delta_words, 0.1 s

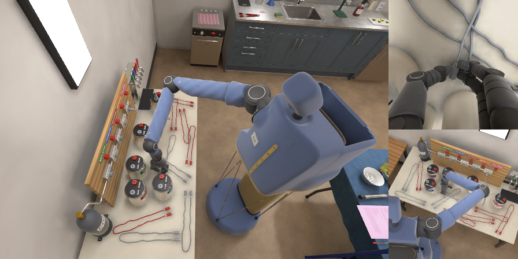R -176 1430 604, 1 100 0, 100 -1 -4, 9, tips 0 -12 174, 15 19 175, -15 19 178. Base. Camera 1460, 5 82 57, 100 -6 0

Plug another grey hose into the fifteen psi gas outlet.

R right 1 down 1 tipaway 0 close 9t500521489i500487495m500479491
